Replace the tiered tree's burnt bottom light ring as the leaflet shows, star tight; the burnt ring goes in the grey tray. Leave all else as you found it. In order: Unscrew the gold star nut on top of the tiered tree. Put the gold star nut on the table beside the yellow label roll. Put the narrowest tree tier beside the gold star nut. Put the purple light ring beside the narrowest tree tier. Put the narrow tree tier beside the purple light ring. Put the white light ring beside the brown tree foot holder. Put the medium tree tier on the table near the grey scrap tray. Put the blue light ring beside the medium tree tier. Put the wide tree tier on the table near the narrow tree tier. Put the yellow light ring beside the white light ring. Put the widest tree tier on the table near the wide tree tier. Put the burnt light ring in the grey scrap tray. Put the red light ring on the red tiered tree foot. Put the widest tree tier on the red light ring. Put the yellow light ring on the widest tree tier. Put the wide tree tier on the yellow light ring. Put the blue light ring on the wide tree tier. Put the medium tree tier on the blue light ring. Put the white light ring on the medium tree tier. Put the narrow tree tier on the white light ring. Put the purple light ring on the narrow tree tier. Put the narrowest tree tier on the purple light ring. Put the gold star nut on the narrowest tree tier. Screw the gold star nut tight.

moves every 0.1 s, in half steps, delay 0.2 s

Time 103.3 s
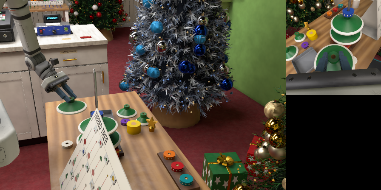C524 R427636531569564465455500411029e382512519

R492592510
R496578505
R498560501
R499540498
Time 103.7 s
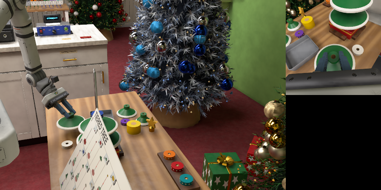C524 R424656535569564465455500411029e381530529

R499524498
R500510500
hold
R500502500
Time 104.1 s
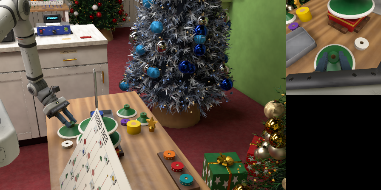C524 R424666535568564466455500411029e381538533

hold
R500502500500500500510
hold
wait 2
R500496500502500499525
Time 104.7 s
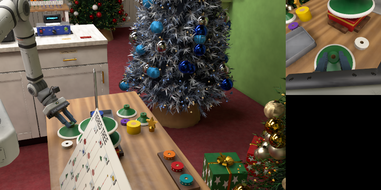C524 R424666535569564466455500411032e381539533

R500484500
R502468499
R508446490
R517430478
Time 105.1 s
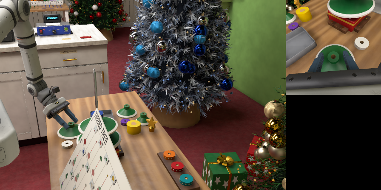C524 R424664535569564466455501411061e381536532

R532426460
R545430443
R552434434
R552436431
